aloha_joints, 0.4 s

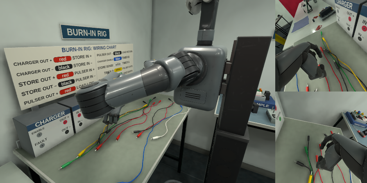R joints 39 78 -48 116 -113 106 -12, 423 -301 99, 23 11 -97, -49 -85 -21, 12, tips 17 26 108, 26 66 109, 6 44 75, -13 40 67. L joints 48 64 -57 121 -123 112 -16, 416 208 90, 19 -13 -97, 16 -97 16, 13, tips 18 -26 108, 26 -66 109, 6 -44 75, -13 -40 67. Torso joints 671. Base. Camera -53 717 495, 49 -80 -33, -85 -52 0
[0.834, 1.125, -0.993, 2.112, -2.141, 1.950, -0.286, 0.14, 0.018, -0.026, 0.108, 0.026, -0.066, 0.109, 0.006, -0.044, 0.075, -0.013, -0.040, 0.067, 0.688, 1.362, -0.836, 2.029, -1.974, 1.846, -0.208, 0.13, 0.017, 0.026, 0.108, 0.026, 0.066, 0.109, 0.006, 0.044, 0.075, -0.013, 0.040, 0.067, 0.671, 0.000, 0.000, 0.000]

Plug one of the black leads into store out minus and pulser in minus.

[0.942, 1.038, -1.098, 1.985, -2.037, 1.982, -0.009, 0.14, 0.018, -0.026, 0.107, 0.026, -0.067, 0.108, 0.006, -0.044, 0.075, -0.013, -0.040, 0.067, 0.779, 1.347, -0.932, 1.911, -1.866, 1.853, 0.038, 0.13, 0.017, 0.027, 0.107, 0.026, 0.067, 0.109, 0.006, 0.044, 0.075, -0.013, 0.040, 0.067, 0.673, 0.000, 0.000, 0.000]
